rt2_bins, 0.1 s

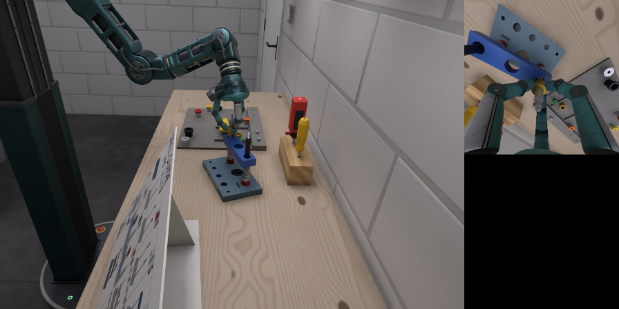R 547 -155 146, 0 0 -100, -34 94 0, 20, tips 0 -23 152, 13 8 152, -15 8 152. Base. Camera 499 -1008 547, 6 86 -51, 100 -4 4

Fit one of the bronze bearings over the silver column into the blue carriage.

0 128 128 126 128 128 128 247 128 128 128 128 128 128 128 128 128 128 128 128
